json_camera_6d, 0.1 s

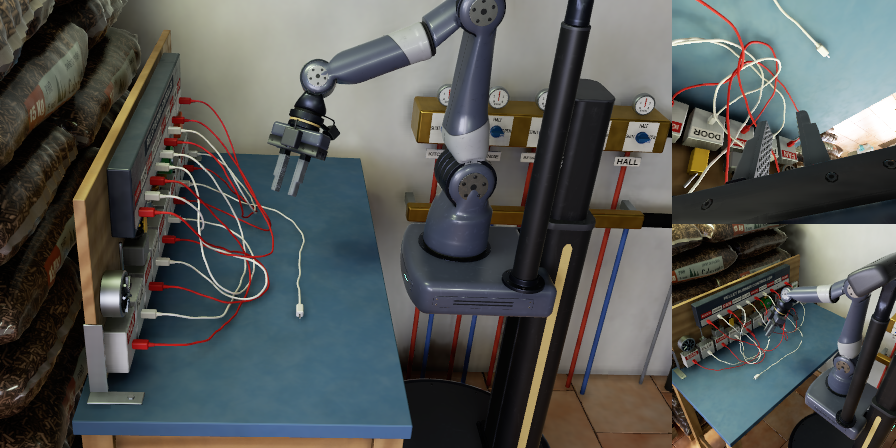R -100 -72 1571, -29 96 2, 88 28 -39, 28. Base. Camera 900, 6 -88 -47
{"arm": {"position": [-0.100, -0.072, 1.571], "rotation": [0.380, 0.101, 0.919, 0.877, 0.277, -0.393], "gripper": 0.028}, "base": [0.000, 0.000, 0.000]}

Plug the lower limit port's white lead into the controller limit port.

{"arm": {"position": [-0.086, -0.023, 1.557], "rotation": [0.272, 0.070, 0.960, 0.935, 0.218, -0.281], "gripper": 0.028}, "base": [0.000, 0.000, 0.000]}
